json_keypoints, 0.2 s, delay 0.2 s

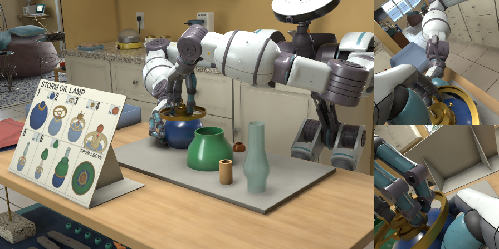R 641 -239 916, 23 86 -45, 97 -26 1, 119, tips 21 -21 149, 30 134 152, 6 124 155. L 641 -220 1005, 0 0 -100, 40 92 0, 64, tips 23 -16 153, 34 -100 155, 9 -101 154. Camera 1973 732 1418, -79 -55 -28, -56 82 -4
{"right": {"points": [613.3, -343.0, 969.4, 574.3, -221.3, 915.5, 708.6, -257.3, 916.3], "thumb": [21.1, -20.6, 148.6], "index": [30.0, 134.1, 151.8], "middle": [6.0, 124.0, 155.3]}, "left": {"points": [640.5, -219.3, 1125.0, 657.9, -180.9, 1005.0, 624.1, -258.3, 1005.1], "thumb": [23.1, -15.8, 153.4], "index": [34.0, -100.3, 154.8], "middle": [9.1, -101.1, 154.4]}}

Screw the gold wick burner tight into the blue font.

{"right": {"points": [613.8, -342.4, 969.0, 576.7, -221.4, 915.5, 706.2, -255.9, 915.3], "thumb": [22.5, 3.3, 153.7], "index": [27.4, 111.7, 158.0], "middle": [6.5, 119.0, 155.0]}, "left": {"points": [640.0, -218.6, 1136.0, 644.7, -177.6, 1015.9, 636.6, -260.4, 1016.1], "thumb": [21.7, -15.4, 153.4], "index": [33.3, -99.9, 154.8], "middle": [9.1, -99.9, 154.4]}}
